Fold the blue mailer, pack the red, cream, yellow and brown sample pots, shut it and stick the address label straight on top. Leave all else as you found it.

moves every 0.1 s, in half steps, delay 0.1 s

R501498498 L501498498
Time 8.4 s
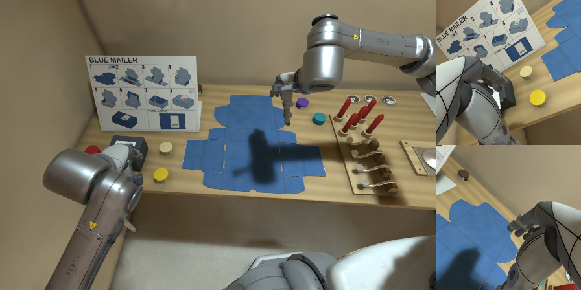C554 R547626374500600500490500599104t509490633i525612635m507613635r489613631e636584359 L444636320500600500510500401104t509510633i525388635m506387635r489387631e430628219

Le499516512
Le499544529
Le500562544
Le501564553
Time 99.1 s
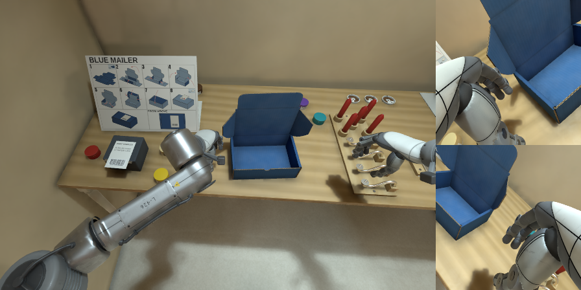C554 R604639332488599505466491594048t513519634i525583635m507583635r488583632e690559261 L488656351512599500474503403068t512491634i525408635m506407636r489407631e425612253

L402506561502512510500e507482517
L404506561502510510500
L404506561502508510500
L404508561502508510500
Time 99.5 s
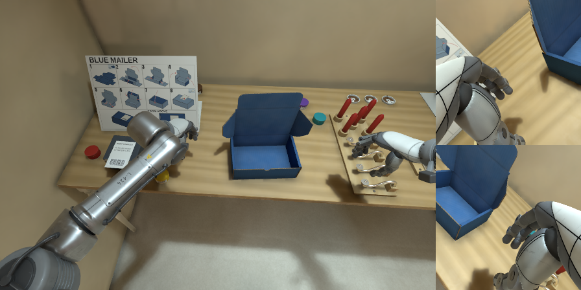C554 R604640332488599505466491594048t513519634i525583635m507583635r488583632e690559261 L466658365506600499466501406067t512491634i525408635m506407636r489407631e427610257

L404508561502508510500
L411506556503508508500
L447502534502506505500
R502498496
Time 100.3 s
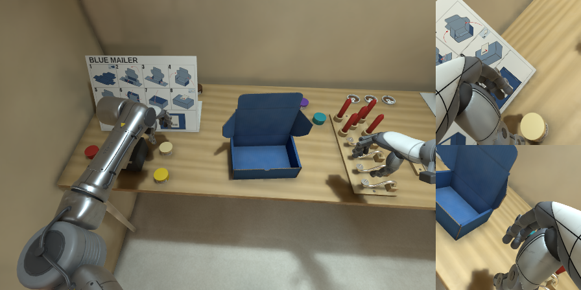C554 R604639332488599505466491594048t513519634i525583635m507583635r488583632e690559261 L448660376500600500460500408067t512491634i525408635m506407636r489407631e433611266

L503564499
L501570498
L501558498
L504546497
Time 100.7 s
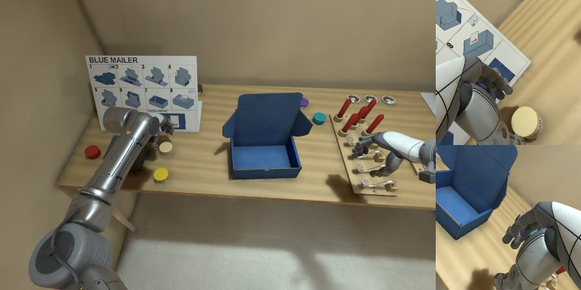C554 R604640332488599505466491594048t513519634i525583635m507583635r488583632e690559261 L448674376501600500460500408067t512491634i525408635m506407636r489407631e435618266

L502538496
L502536496
L501532498
L501518498
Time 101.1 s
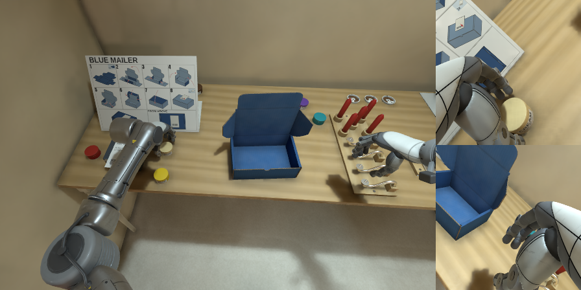C554 R604639332488599505466491594048t513519634i525583635m507583635r488583632e690559261 L448682376501600500460500408067t512491634i525408635m506407636r489407631e436623266

hold
hold
hold
hold
hold
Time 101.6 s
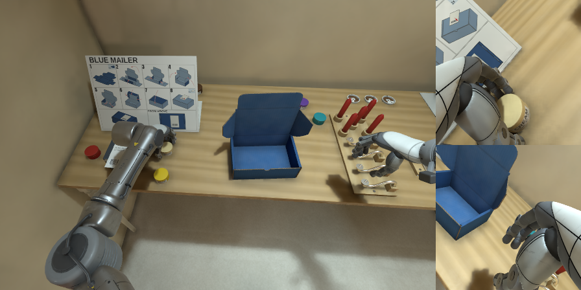C554 R604640332488599505466491594048t513519634i525583635m507583635r488583632e690559261 L448683376500600500460500408067t512491634i525408635m506407636r489407631e436623266

hold
L504496497
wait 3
Lt500498500i500504500m500504500r500504500
Lt501494500i500507500m500507500r500507500
Lt501491500i500510500m500510500r500510500
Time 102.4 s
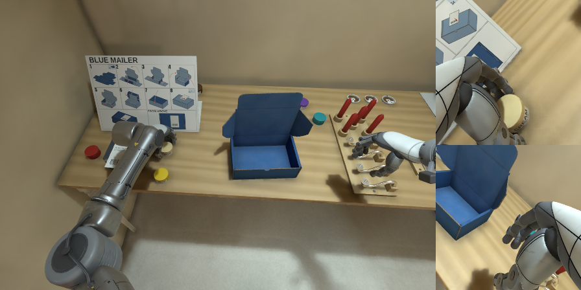C554 R604640332488599505466491594048t513519634i525583635m507583635r488583632e690559261 L448683376500600500460500408064t512490634i525410635m506409636r489409631e436623266

Lt502489500i500510500m500511500r500510500
Lt501491500i500505500m500506500r500505500
Lt501497500i500503500m500504500r500504500
Lt500496499i500503500m500502499r500504500
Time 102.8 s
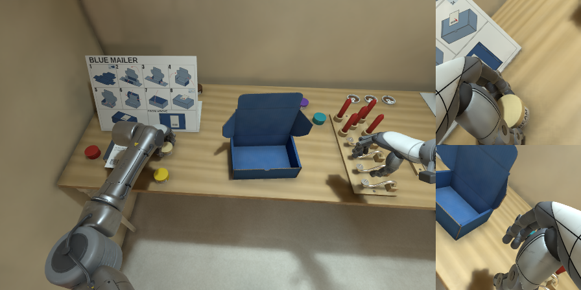C554 R604640332488599505466491594048t513519634i525583635m507583635r488583632e690559261 L448683376500600500460500408046t513481634i525419635m506419636r489419631e436623266

Lt501484497i499509498m500505498r500505500
L503474499t502474494i499514497m500508497r500503500e501484507
L503432499t501478495i499512497m500507498
L502402496t501479496i499513498m500508499r500502500
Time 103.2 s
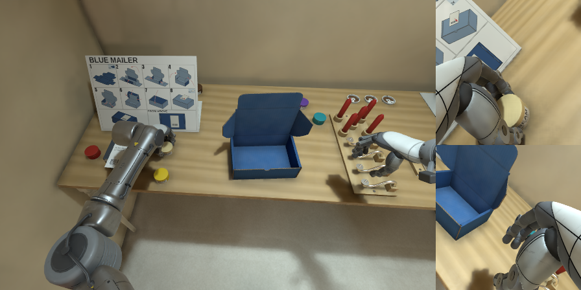C554 R604640332488599505466492594048t513519634i525583635m507583635r488583632e690559261 L448680376500600500460500408043t514479634i525420635m506420635r489424631e435619266

L504394496500502500500t501482496i499512498
L522404487500508500500t501484497i499511498r500502500
L554426469500518500500t501486497i499509498m500507498
L582452454500528500500t500488498i499508499m500506498
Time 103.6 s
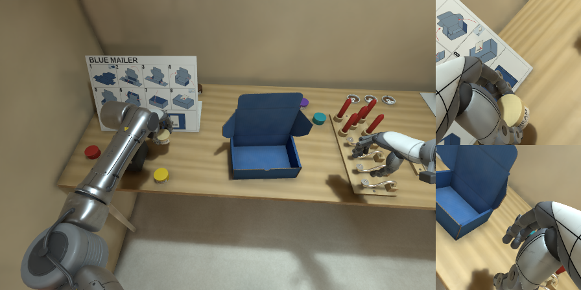C554 R604640332488599505466491594048t513519634i525583635m507583635r488583632e690559261 L454658373500600501454501411043t514480634i525421635m506420636r489426631e432611264

L600478443500536500500t500489498i499507499m500505498e490492488
L612494438498540499500t500489498i499506499m500504499e495496493
L615500437498540499500t500490499
L615502437498538499500t500490499
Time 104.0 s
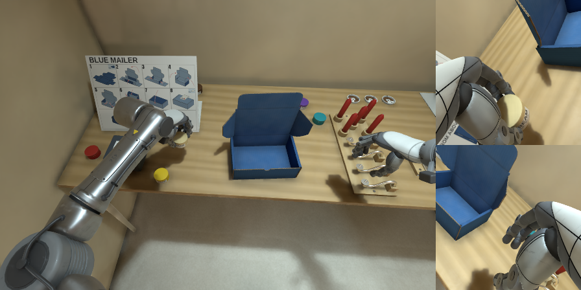C554 R604640332488599505466491594048t513519634i525583635m507583635r488583632e690559261 L476655361499600501432500427044t513481634i525421635m506420635r489426631e429609261

L615500437498540499500t500489499
L614500443498540499500t500489498
L616502456499538497500t500489498
L617506476499534497500t500490498
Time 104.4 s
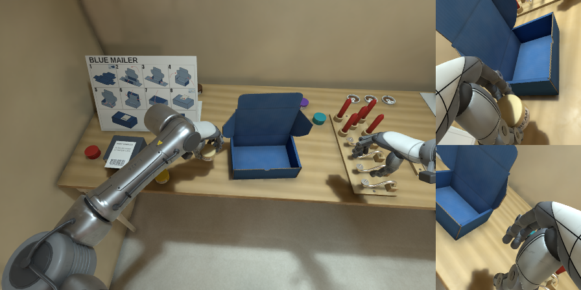C554 R604639332488599505466491594048t513519634i525583635m507583635r488583632e690559261 L497655350499600501416500446044t513481634i525421635m506420635r489426631e432612264

L614508499498530499500t500490499e561524566
L611510516498526499500t500489498e570516571
L609510524498524499500t500488498e580520572
L607510527500524500500t500488498e587520568
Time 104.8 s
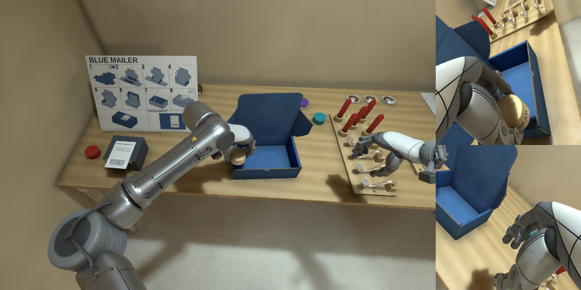C554 R604640332488599505466491594048t513519634i525583635m507583635r488583632e690559261 L525658352500600499405499468044t513481634i525421635m506420635r489426631e446616278

L606510529503524499500t500488498
L581504521503518499500t500489499
L538500508t500489499
Lt500489499
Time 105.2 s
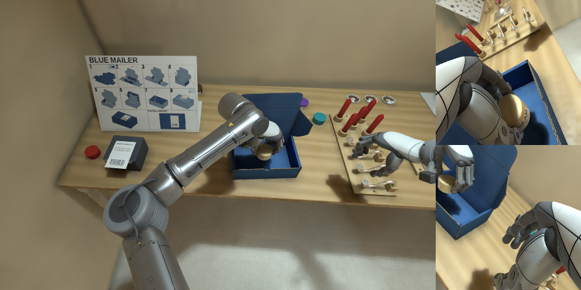C554 R604640332488599505466491594048t513519634i525583635m507583635r488583632e690559261 L541660357499600500402499481044t513481634i525421635m506420636r489426631e460619288

Lt500489498
Lt500490498
Lt500490498
Lt500490499
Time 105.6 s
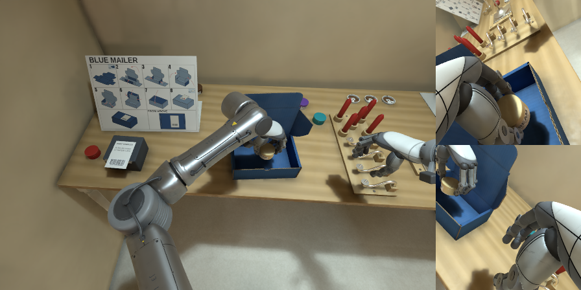C554 R604640332488599505466491594048t513519634i525583635m507583635r488583632e690559261 L541660357500600500402500480044t513481634i525421635m506420636r489426631e460619288

L498500499t500489499
Lt500488498
L499498497t500488498
Lt500489498
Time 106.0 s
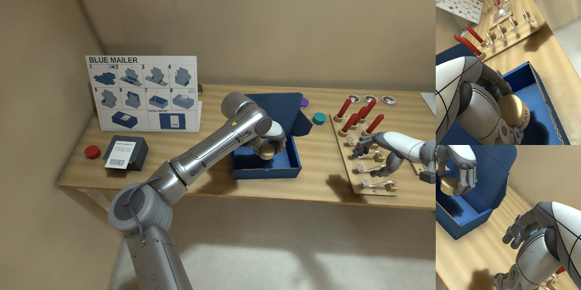C554 R604640332488599505466491594048t513519634i525583635m507583635r488583632e690559261 L541660357500600500402500480044t513480634i525421635m506420636r489426631e460619288

Lt500490499
L501504498t500490499
L502536496t500490499
L502570496t500489498
L502584496t500490498
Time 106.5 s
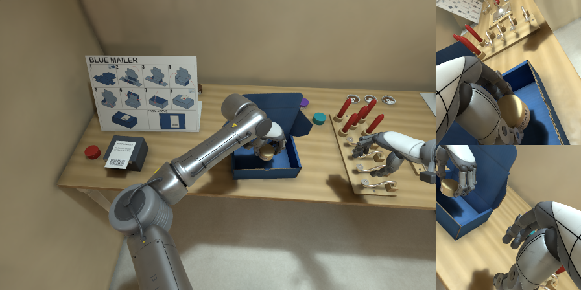C554 R604639332488599505466491594048t513519634i525583635m507583635r488583632e690559261 L541666357500600500402500480044t513481634i525421635m506420636r489426631e461623287

L499578497t500490498i499505499
L499558497500498500500t500490499
L499536497t500489499i499506499
L502516496t500488498i500507499
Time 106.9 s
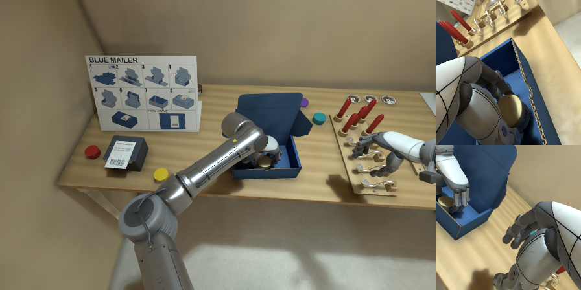C554 R604640332488599505466491594048t513519634i525583635m507583635r488583632e690559261 L541681357500600500402500479044t513481634i525421635m506420636r489426631e462630285

Lt500488498
Lt500489498
Lt500489498i499506499
Lt500492499i499505499m500503499
Lt500497500i500501500m500501500
Lt500501500i500499500m500499500
Lr500499500
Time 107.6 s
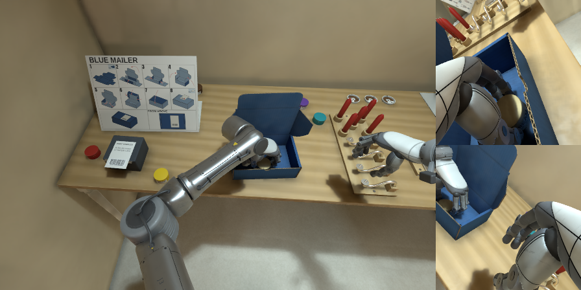C554 R604640332488599505466491594048t513519634i525583635m507583635r488583632e690559261 L541683357500600500402500479047t513482634i525419635m506419636r489425631e462631285

Li500499500m500499500r500498500
Lt500501500i500499500m500499500
Lt500503500i500497500m500497500r500496500
Lt499506500i500493500m500493500r500491500
Lt499508500i500490500m500491500r500487500
Li500491500m500492500r500486500
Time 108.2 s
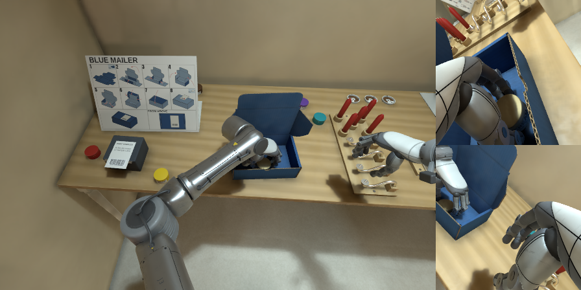C554 R604640332488599505466491594048t513519634i525583635m507583635r488583632e690559261 L541683357500600500402500479059t512488634i525412635m507412636r489416631e462631285

hold
hold
L498490499
L498454499
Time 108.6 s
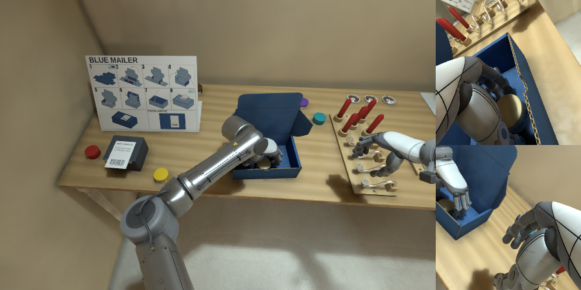C554 R604640332488599505466491594048t513519634i525583635m507583635r488583632e690559261 L541682357500600500402500479067t512491634i525407635m507408636r489407631e462630285

L499412497e492454512
L489394495502502501500e483442507
L470402489502504501500
L434432480504506500500
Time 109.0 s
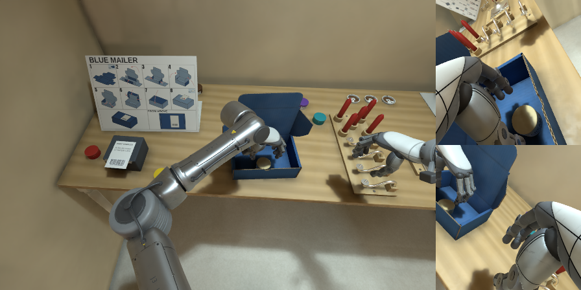C554 R604639332488599505466491594048t513519634i525583635m507583635r488583632e690559261 L538662356499600502402500481067t512491634i525407635m507408636r489407631e457620286

L401464470507508499500
L381480465509510500500
L377484465508510502500
L378488467508510502500
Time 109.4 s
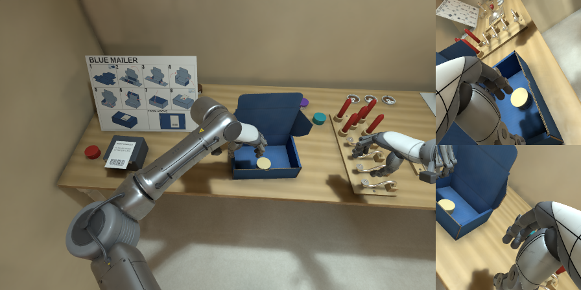C554 R604639332488599505466491594048t513519634i525583635m507583635r488583632e690559261 L512656349500600510401501488068t512491634i525407635m507407636r489407631e441616273

L378494470508510502500e441478439
L379500473508510502500e449482441
L381506478506510501500e457486443
L379510482506510501500e465488449
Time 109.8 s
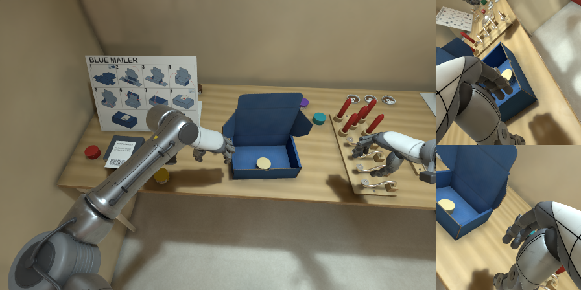C554 R604639332488599505466491594048t513519634i525583635m507583635r488583632e690559261 L486656344500599516400501496068t512491634i525407635m507407636r489407631e428611259

L378512484508508502500e470488453
Re494494504 L381512483508508502500
L381512483508510502500
L383512484508510502500
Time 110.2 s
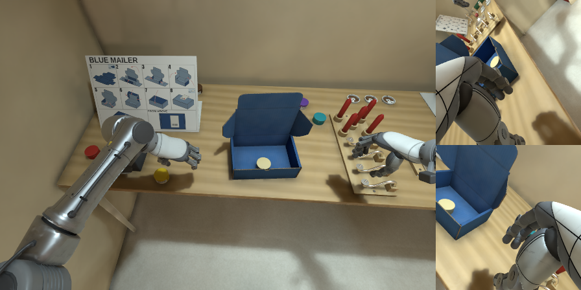C554 R604639332488599505466491594048t513519634i525583635m507583635r488583632e689558261 L463659342501597522400501502068t512491634i525407635m507407636r489407631e422608249

L391512485508508502500
L433506491505504503500
hold
L501498498
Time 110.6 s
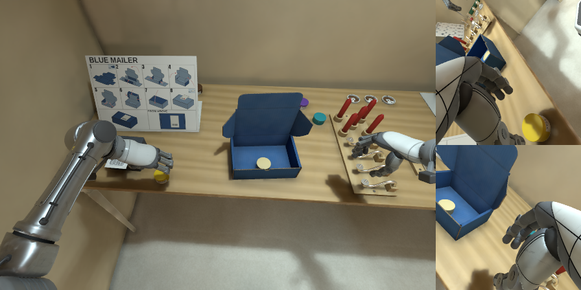C554 R604639332488599505466491594048t513519634i525583635m507583635r488583632e689559261 L447661340502596526400501506068t512491634i525407635m507407636r489407631e420608245

hold
hold
hold
L502496496
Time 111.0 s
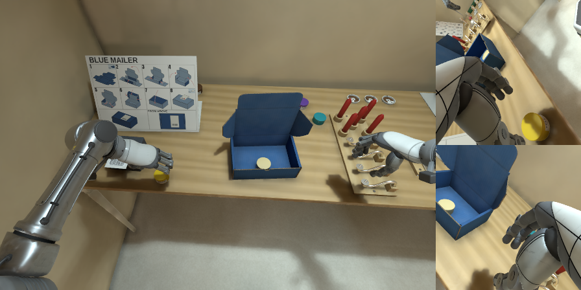C554 R604640332488599505466491594048t513519634i525583635m507583635r488583632e689559261 L447661340501597526400500506068t512491634i525407635m507407636r489407631e420608245

hold
hold
hold
L504532506
L504564515
